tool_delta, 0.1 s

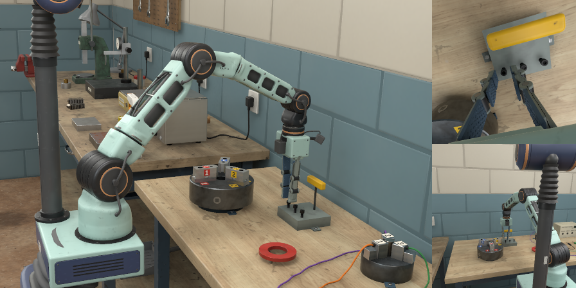R 234 614 1691, 0 100 0, 38 0 -92, 28. Base. Camera 690, 1 27 96, 100 -3 0

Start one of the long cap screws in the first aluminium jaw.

R500499507500501500500
